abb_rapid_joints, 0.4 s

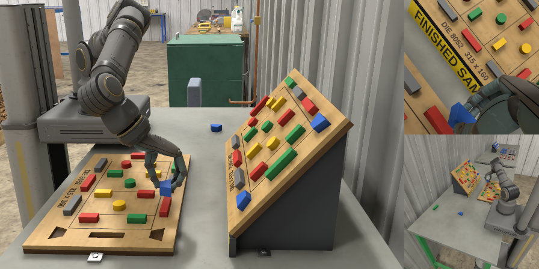R joints 46 58 -43 73 77 77 -114, 317 -446 82, 0 1 -100, 99 16 0, 18, tips 14 23 105, 18 53 106, 4 54 106. Torso joints 592. Base. Camera 424 -1124 433, -5 94 -34, 100 5 -1
MoveAbsJ [45.8,57.9,-43.5,73.0,77.4,76.6,-114.3], vmax, fine, tool0;
g_MoveTo 17.5;
Set_thumb [13.8,23.3,104.5];
Set_index [17.6,53.2,105.7];
Set_middle [4.0,53.6,105.7];
Set_torso [591.8];
Set_base [0.0,0.0,0.0];

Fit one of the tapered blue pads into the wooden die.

MoveAbsJ [60.8,75.1,-40.8,40.6,79.7,75.7,-98.4], vmax, fine, tool0;
g_MoveTo 2.6;
Set_thumb [15.1,40.7,99.0];
Set_index [17.0,41.4,101.9];
Set_middle [4.1,47.3,103.4];
Set_base [-0.2,0.0,0.0];
